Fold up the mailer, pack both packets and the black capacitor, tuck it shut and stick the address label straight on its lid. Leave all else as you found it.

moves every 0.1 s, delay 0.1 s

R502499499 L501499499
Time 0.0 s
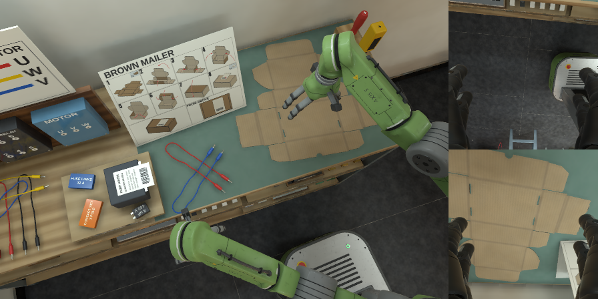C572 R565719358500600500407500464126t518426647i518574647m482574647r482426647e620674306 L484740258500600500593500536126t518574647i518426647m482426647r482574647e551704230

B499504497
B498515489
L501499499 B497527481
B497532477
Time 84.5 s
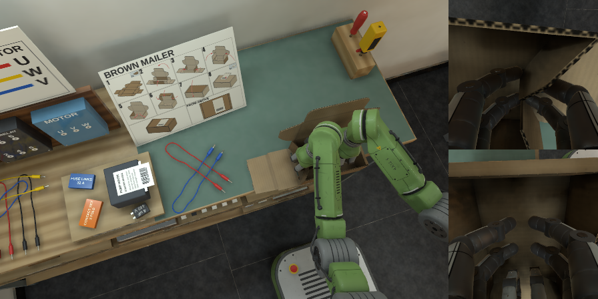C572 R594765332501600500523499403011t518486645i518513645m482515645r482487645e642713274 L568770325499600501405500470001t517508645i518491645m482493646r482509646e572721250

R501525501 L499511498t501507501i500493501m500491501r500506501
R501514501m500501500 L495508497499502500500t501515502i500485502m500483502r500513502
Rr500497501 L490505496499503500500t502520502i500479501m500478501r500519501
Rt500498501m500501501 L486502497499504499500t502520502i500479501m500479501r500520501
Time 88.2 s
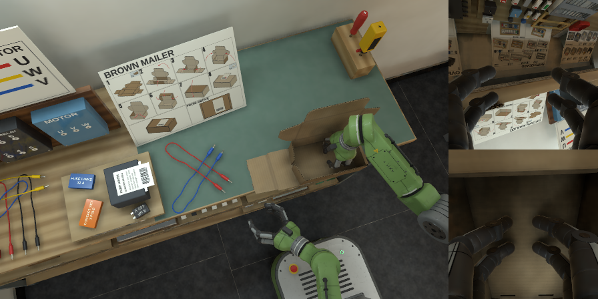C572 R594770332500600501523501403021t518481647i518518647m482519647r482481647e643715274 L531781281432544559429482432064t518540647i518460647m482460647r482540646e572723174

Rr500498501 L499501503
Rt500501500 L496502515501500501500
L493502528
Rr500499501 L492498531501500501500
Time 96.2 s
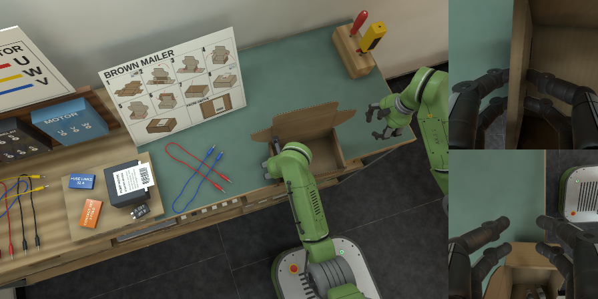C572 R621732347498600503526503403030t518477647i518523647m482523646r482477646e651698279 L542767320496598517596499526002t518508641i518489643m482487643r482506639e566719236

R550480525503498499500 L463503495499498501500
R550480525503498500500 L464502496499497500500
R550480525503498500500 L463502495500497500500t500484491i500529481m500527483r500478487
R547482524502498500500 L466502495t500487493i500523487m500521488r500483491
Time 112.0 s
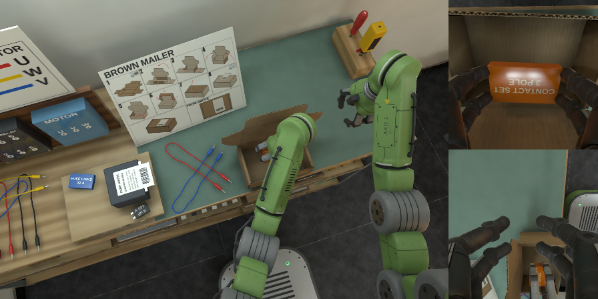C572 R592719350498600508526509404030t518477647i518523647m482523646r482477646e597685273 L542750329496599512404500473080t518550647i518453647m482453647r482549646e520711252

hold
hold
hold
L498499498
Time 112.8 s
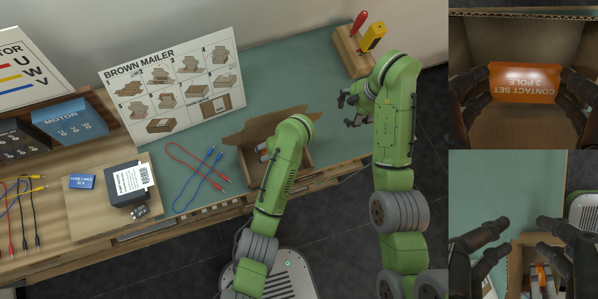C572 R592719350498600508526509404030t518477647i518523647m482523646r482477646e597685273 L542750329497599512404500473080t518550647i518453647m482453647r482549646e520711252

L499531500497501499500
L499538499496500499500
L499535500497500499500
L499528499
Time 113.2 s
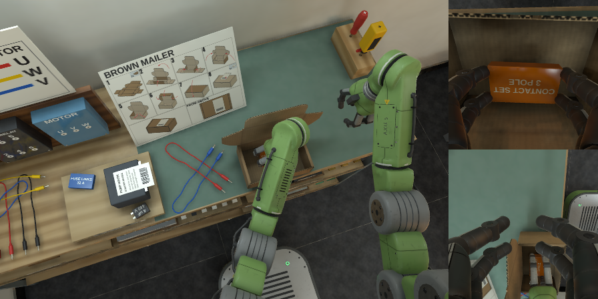C572 R592719350498600508526509404030t518477647i518523647m482523646r482477646e597685273 L542762329498600507404500474080t518550647i518453647m482453647r482549646e519713252

L499519498t500491500i500515499m500515499r500482499
L499509498t500497500i500505500m500505500r500494500
L499503498t500501500i500499500m500499500r500501500
Lt500501500i500499500m500499500r500501500
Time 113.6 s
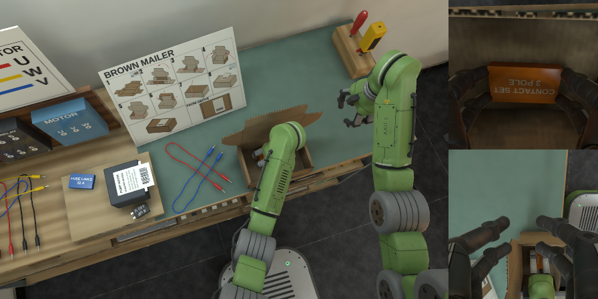C572 R592719350498600508526509404030t518477647i518523647m482523646r482477646e597685273 L541768330498600507403500474082t518551647i518453646m482452647r482550646e519714252

Lt500502500i500499500m500499500r500502500
Lt500502500i500498500m500498500r500502500
Lt500505500i500493500m500494500r500505500
Lt500504500
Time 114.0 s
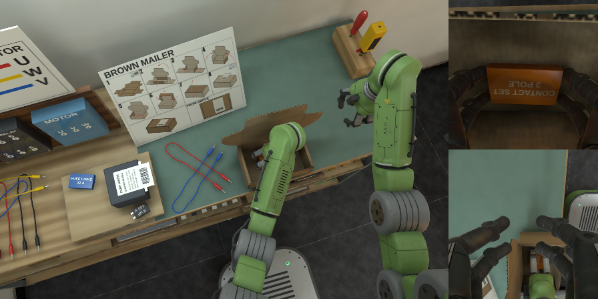C572 R592719351498600508526509404030t518477647i518523647m482523646r482477646e597685273 L541769329498600507403500474087t518553647i518450646m482450647r482552646e519714252

Lt500502500r500502500
hold
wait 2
L500496499
L500480497502500500500
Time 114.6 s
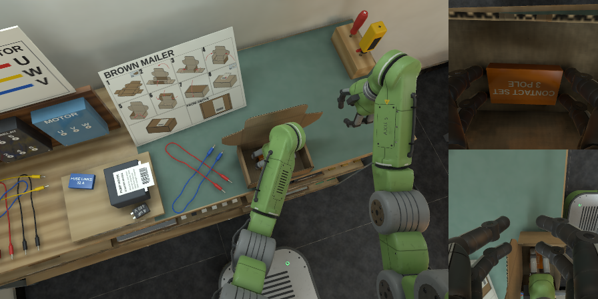C572 R592719350498600508526509404030t518477647i518523647m482523646r482477646e597685273 L541769329498600507403500474095t518556647i518445646m482445647r482556646e519714252

L500462495503500501500
L497451490504500501500
L492450486t500494500i500503500m500502500r500497500
L480456481501497500500t500489500i500509500m500508500r500491500
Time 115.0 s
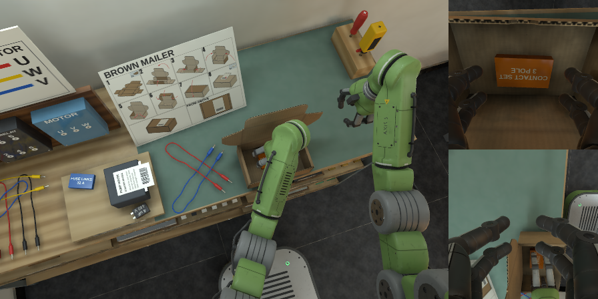C572 R592719351498600508526509404030t518477647i518523647m482523646r482477646e597685273 L541756328497599511403500474095t518556647i518444646m482445647r482556646e519714250

L467465478499493500500t500487500i500513500m500511500r500487500
L452478475498488500500t500492500i500512500m500511500r500487500
L441488473497485500500i500505500m500511500r500495500
L435494473497483500500t500498500i500505500m500505500r500495500
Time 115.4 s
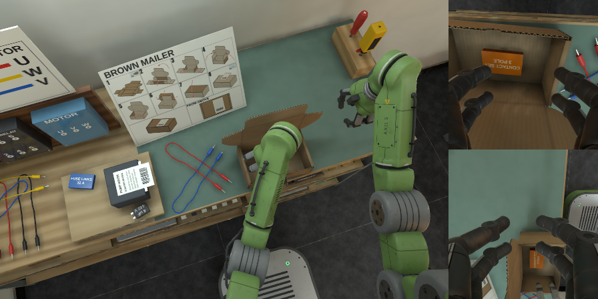C572 R592719350498600508526509404030t518477647i518523647m482523646r482477646e597685273 L529742319497599512406501466071t518543647i518456646m482455647r482543646e513712244

L434495474497482500500t500496500i500504500m500504500r500496500
L433496478498482500500t500501500i500508500m500506500r500492500
L433497483498483500500t500495499i500514498m500513498r500487498
L432498490498483500500t500498500i500502500m500502500r500498500
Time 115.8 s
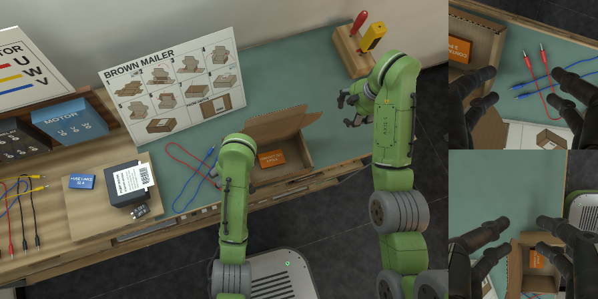C572 R592719350498600508526509404030t518477647i518523647m482523646r482477646e597685273 L502739309496600508417501444062t518540647i518462646m482462647r482538646e504711235

L430499495499483500500i500496501m500496500r500504501
L429499499500483501500i500493501
L429499500499483501500
L430498500499484501500
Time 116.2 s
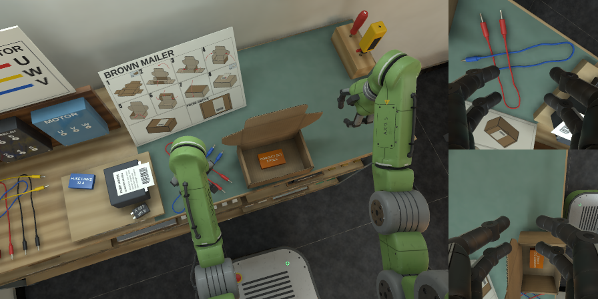C572 R592719350498600508526509404030t518477647i518523647m482523646r482477646e597685273 L478739307496600506431502428058t518538647i518464647m482464646r482535647e495709236

L430498500500484501500
L429499500500484501500
L430498500500484501500
L430498500500484501500
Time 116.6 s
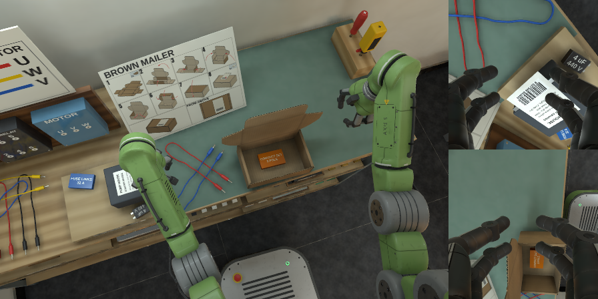C572 R592719350498600509526509404030t518477647i518523647m482523646r482477646e597685273 L445739308495600503451500413060t518538647i518462647m482462646r482537647e482707243

L429498500501483501500
L429498500501483501500
L431498499501484501500
L434498499501485501500
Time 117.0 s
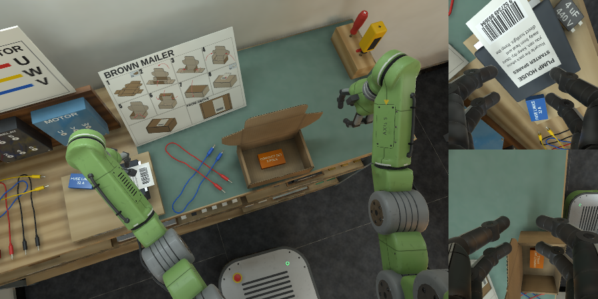C572 R592719350498600509526509404030t518477647i518523647m482523646r482477646e597685273 L416739308494600501473500404060t518538647i518462647m482462646r482537647e466702251

L439501500501486501500
L455511500501489502500
L471523499501493502500
L487534499
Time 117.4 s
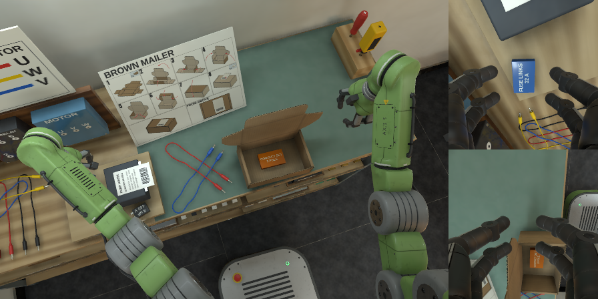C572 R592719350498600509526509404030t518477647i518523647m482523646r482477646e597685273 L393740308495600500490499400060t518538647i518462647m482462646r482537647e451689255

L496536500
L502525500
L502508499501499501500
hold
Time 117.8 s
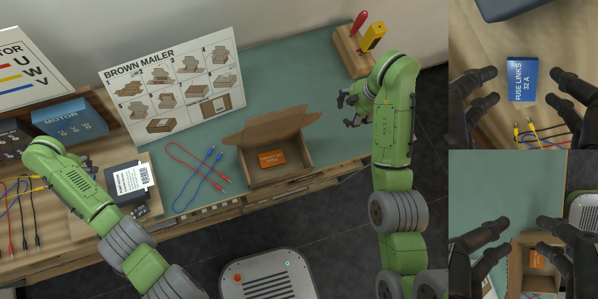C572 R592719350498600508526509404030t518477647i518523647m482523646r482477646e597685273 L388754308494600500494500400060t518538647i518462647m482462646r482537647e449687256

hold
L502499499
hold
L503499499
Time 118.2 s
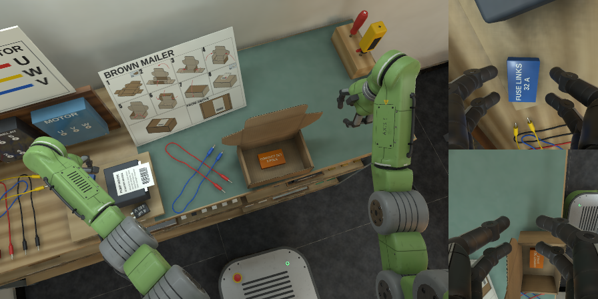C572 R592719350498600508526509404030t518477647i518523647m482523646r482477646e597685273 L388754308493600500495500400060t518538647i518462647m482462646r482537647e449688255

L503499499
L503499499
hold
hold
